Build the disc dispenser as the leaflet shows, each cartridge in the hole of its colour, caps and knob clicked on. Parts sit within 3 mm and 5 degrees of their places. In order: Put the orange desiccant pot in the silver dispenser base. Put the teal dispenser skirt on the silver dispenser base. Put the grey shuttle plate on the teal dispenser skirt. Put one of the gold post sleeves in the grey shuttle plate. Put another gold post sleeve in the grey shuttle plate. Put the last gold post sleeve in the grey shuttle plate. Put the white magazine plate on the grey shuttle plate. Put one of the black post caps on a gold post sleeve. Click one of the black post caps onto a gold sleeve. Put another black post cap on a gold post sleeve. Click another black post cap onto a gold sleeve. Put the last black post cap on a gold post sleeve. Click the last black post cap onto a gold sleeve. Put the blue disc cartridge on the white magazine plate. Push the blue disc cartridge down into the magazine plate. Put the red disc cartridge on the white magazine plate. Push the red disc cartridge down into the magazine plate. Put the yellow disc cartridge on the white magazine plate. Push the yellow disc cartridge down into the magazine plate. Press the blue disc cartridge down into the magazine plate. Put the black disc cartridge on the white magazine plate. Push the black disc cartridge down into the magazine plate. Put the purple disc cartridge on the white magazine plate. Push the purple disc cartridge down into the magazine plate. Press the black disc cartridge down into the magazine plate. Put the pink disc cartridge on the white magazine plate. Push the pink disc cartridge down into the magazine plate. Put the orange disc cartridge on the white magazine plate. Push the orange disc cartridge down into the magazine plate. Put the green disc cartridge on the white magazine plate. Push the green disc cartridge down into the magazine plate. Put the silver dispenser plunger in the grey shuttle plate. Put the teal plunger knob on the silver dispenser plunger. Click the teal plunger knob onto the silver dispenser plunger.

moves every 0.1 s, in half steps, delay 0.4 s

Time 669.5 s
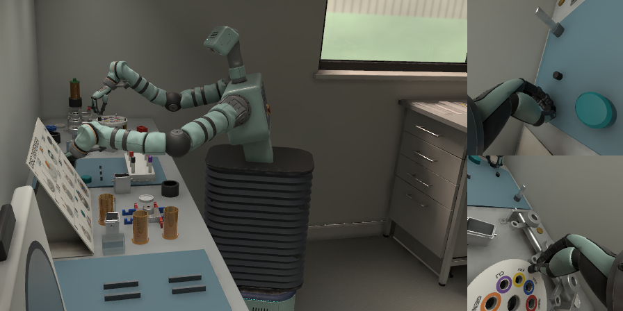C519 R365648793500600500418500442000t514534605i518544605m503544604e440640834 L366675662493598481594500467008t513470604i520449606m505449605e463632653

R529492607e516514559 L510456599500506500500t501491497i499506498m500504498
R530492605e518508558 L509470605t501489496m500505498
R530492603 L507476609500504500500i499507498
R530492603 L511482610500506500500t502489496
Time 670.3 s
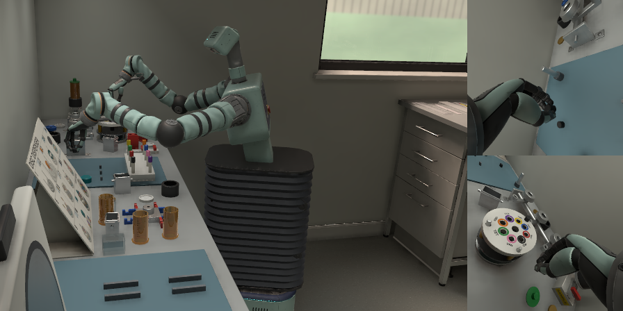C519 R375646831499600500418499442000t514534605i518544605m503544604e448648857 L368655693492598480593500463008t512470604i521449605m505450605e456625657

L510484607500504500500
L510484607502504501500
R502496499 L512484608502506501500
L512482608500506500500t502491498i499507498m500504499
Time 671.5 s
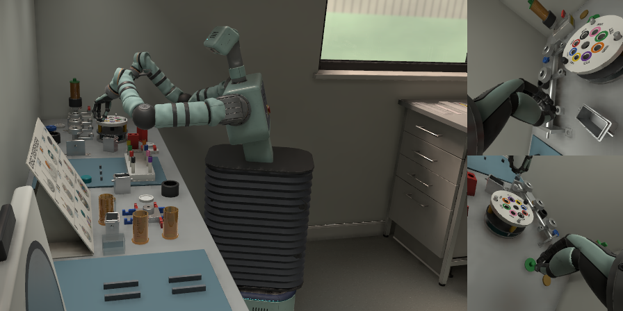C519 R380645850500600500418500442000t514534605i518544605m503544604e452648867 L373646766491598482588500453008t513471604i521450606m506450605e429622698

L511486605502504501500i499507498
L510496601502506501500
L509508590
L508520559
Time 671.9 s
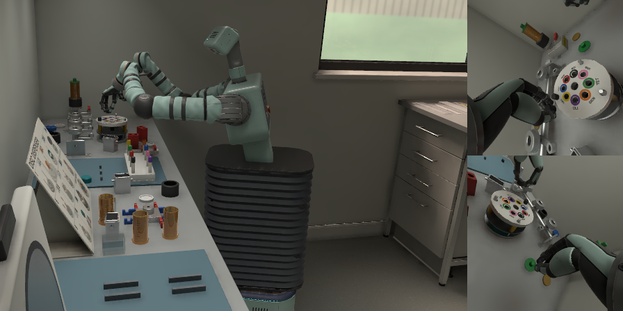C519 R380645850500600500418500442000t514534605i518544605m503544604e452648867 L375643790490598481587499450008t513471604i520449605m505450605e427618720

L505530525501502502500
L501526502t501491497m500503499
L501516496t501493498i499506498m500502499
L501508496
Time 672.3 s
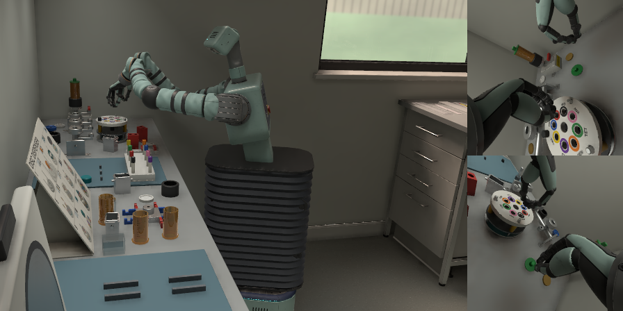C519 R380645850500600500418500442000t514534605i518544605m503544604e452648867 L377643813490598482585499447008t513470604i520449606m505450605e432615742

hold
L505500497
L503498497
hold
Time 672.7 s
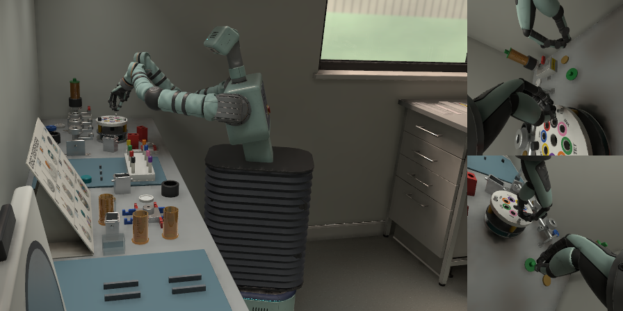C519 R380645850500600500418500442000t514534605i518544605m503544604e452648867 L377649817489598482585500447008t513471604i521449606m505450605e433617745

hold
hold
hold
L506496495
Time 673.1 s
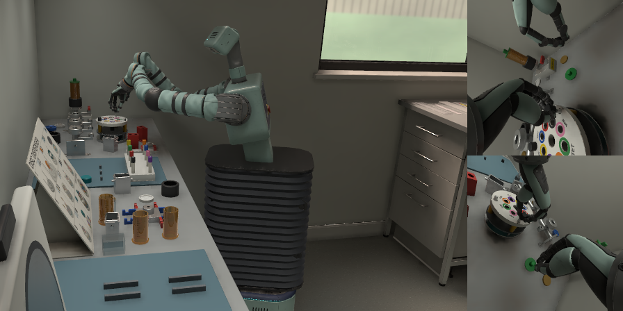C519 R380645850500600500418500442000t514534605i518544605m503544604e452648867 L377649817489598482585500447008t513471604i521449606m505450605e433618745

R503496497 L506498493
R504494495 L504498493
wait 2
R502496499
hold
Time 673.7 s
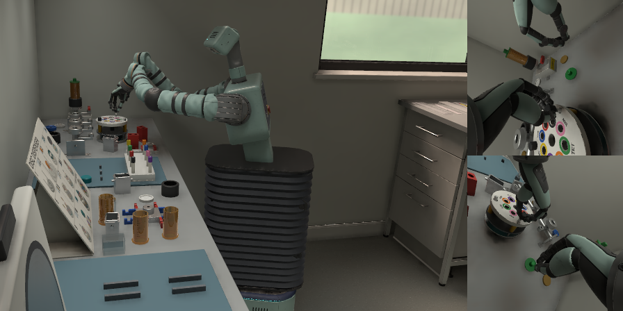C519 R380645850500600500418500442000t514534605i518544605m503544604e452648867 L377649817489598482585500447008t513471604i521449606m505450605e433618744

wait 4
L503496497502500499500
L501496496504500499500
L501498496506500500500
L503498497506500500500
L502496494506500500500
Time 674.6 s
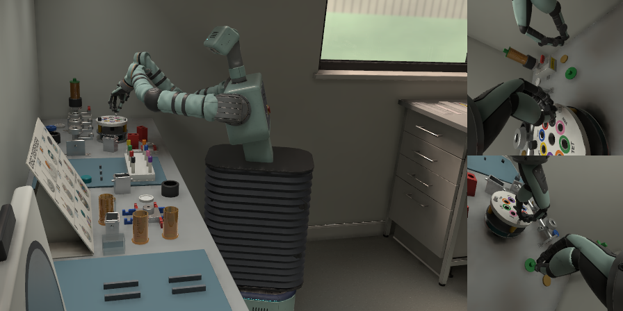C519 R380645850500600500418500442000t514534605i518544605m503544604e452648867 L377650816489598482585500447008t513471604i521449606m505450605e432618744

L502496494506500500500
L503498497506500500500
L503500497506500500500
L501504496504500499500
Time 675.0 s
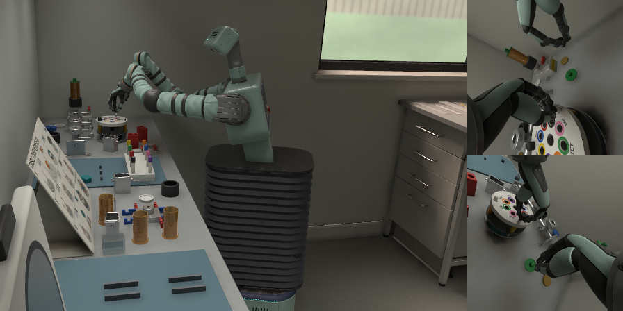C519 R380645850500600500418500442000t514534605i518544605m503544604e452648867 L377650816490599487585502447008t513471604i521449606m505450605e432619743

L501508496
L503512497
L505514497
L503510497
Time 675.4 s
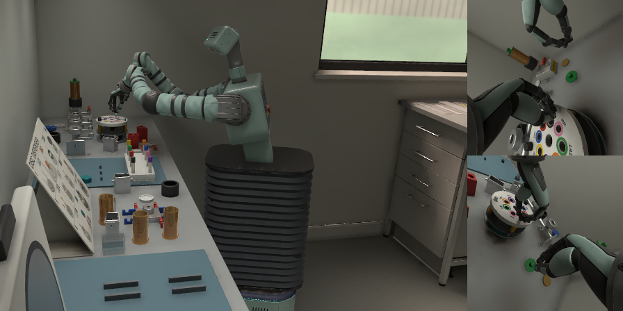C519 R380645850500600500418500442000t514534605i518544605m503544604e452648867 L377650816490599491585504447008t513471604i521449606m505450605e431621740

hold
hold
Lt502491497i498507498m501503499
Lt501493498i498505499
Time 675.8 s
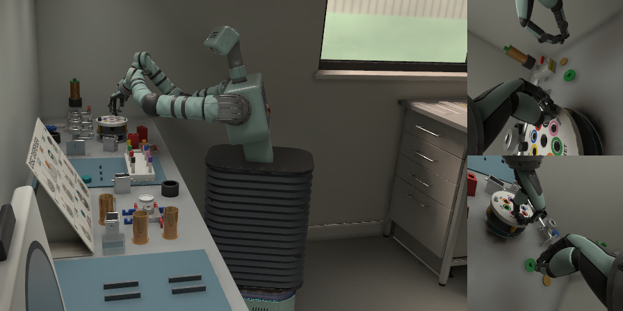C519 R380645850500600500418500442000t514534605i518544605m503544604e452648867 L377653816490599492585504447008t512471604i521449606m505450605e431623740

Lt500497500i499502500m500501500
Lt500501500i501500500m499499500
Lt500501500i501499500m499498500
Lt500502500i500498500m500498500
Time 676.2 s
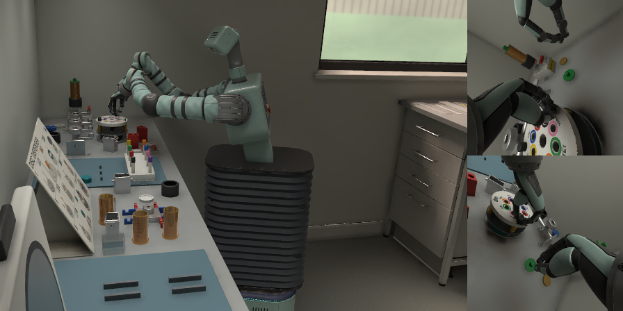C519 R380645850500600500418500442000t514534605i518544605m503544604e452648867 L377654816490599492585504447008t513471604i521449606m505450605e431623740

Lt500502500i500497500m500497500
Lt500506500i499494499m500494500
Lt500507500i499494499m500494500
R502496494 L502492499
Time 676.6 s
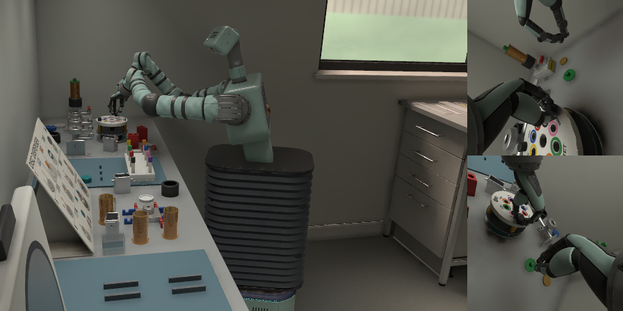C519 R380645850500600500418500442000t514534605i518544605m503544604e452648867 L377654816490599491585504447012t513473605i521448606m505448605e431623740

R500496473 L503474497
R499494446 L503454490
R497492418 L501446463502500499500m500499500
R495492398e477502445 L495448432
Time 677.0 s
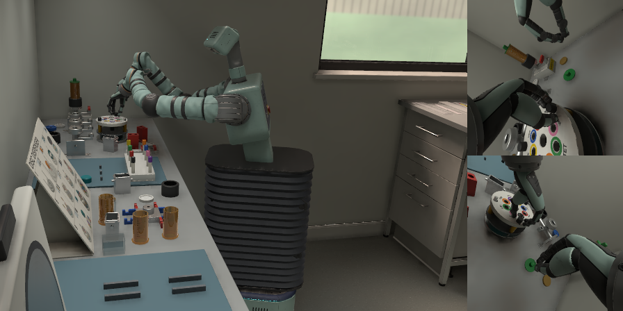C519 R380645850500600500418500442000t514534605i518544605m503544604e452648867 L377654816490599491585504447023t513479605i520442605m505443605e431623740

R493492389e475500438 L490468407502502499500e482496420
R493496396e479498444 L490492393
R497510426e490506457 L491506389501500496500
R501520461e499514475 L491512391501500496500
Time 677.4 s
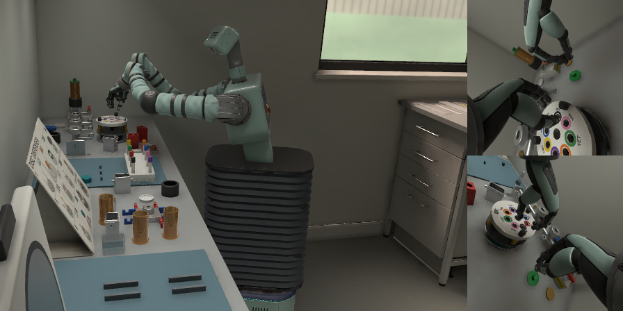C519 R379644836500600500418500442000t514534605i518544605m503544604e450648863 L377645811490599492585504447027t513480605i520441605m505441605e430620737

R503514484 L490514393501502496500
L490514393501502496500
L491512391
L491512391501500496500
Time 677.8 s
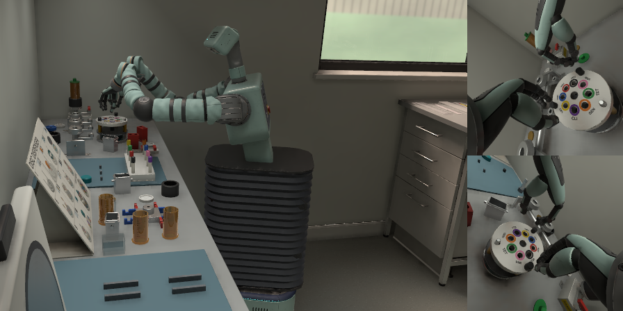C519 R377646817500600500418500442000t514534605i518544605m503544604e446649852 L374643788492599494584504446027t513480605i520441605m505441605e427621716

L491514391
L488514392501502498500
L488512394501502498500
L489512395501500496500
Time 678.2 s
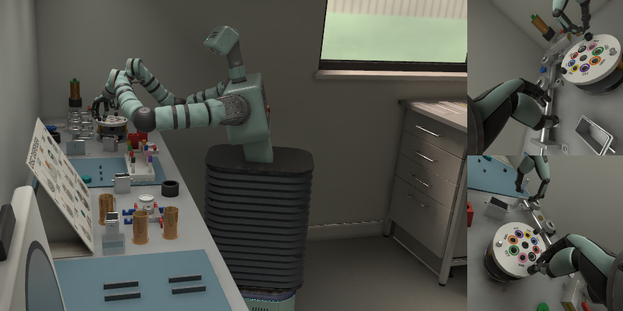C519 R377647816500600500418500442000t514534605i518544605m503544604e447651851 L371647764493600495584503445027t513480605i520441605m505441605e431626695

L490514393501500496500
L490514393
L489512395501500498500
L489512395501500496500
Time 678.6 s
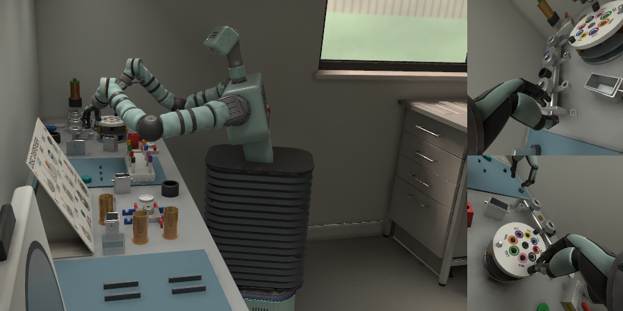C519 R377647816500600500418500442000t514534605i518544605m503544604e447651851 L368651740495600497583502444027t513480605i520441605m505441605e438628679

L490514393
L489514395502502499500
L491514395
L491516395501500498500
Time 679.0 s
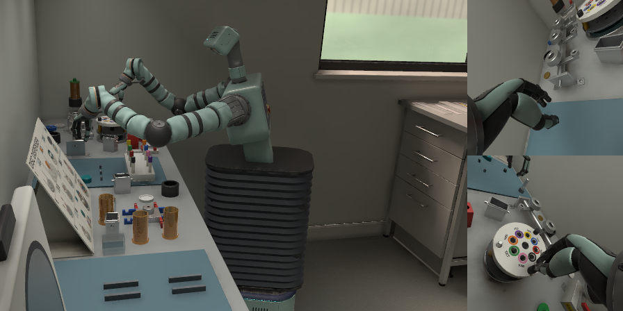C519 R377647816500600500418500442000t514534605i518544605m503544604e447651851 L365654716497600498583501444027t513480605i520441605m505441605e446629668

L490526405
L492540421499500498500
L498546451
L501542484
